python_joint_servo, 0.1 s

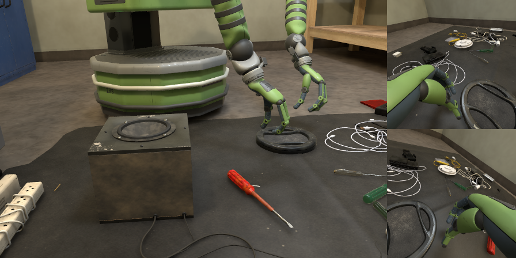R joints 9 85 -3 85 18 -27 -21, 651 -183 99, -5 14 -99, 98 -18 -8, 35, tips 16 17 147, 23 66 143, 6 66 144. L joints 20 91 16 78 9 -21 -26, 660 66 102, -7 -43 -90, -99 -8 12, 36, tips 15 -15 147, 23 -67 144, 6 -67 144. Torso joints 69. Camera 1065 -1033 453, -61 71 -36, 77 64 -4
right.servo_j([0.163, 1.483, -0.058, 1.475, 0.321, -0.471, -0.359])
right.gripper.move(0.035)
right.move_thumb(0.016, 0.017, 0.147)
right.move_index(0.023, 0.066, 0.143)
right.move_middle(0.006, 0.066, 0.144)
left.servo_j([0.355, 1.597, 0.287, 1.369, 0.154, -0.358, -0.449])
left.gripper.move(0.036)
left.move_thumb(0.015, -0.015, 0.147)
left.move_index(0.023, -0.067, 0.144)
left.move_middle(0.006, -0.067, 0.144)
torso.move(0.069)

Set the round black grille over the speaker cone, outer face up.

right.servo_j([0.165, 1.488, -0.057, 1.471, 0.317, -0.472, -0.357])
right.move_thumb(0.015, 0.016, 0.146)
right.move_index(0.023, 0.066, 0.144)
left.servo_j([0.359, 1.600, 0.291, 1.367, 0.153, -0.359, -0.454])
left.move_index(0.024, -0.066, 0.144)
left.move_middle(0.006, -0.066, 0.144)
torso.move(0.046)
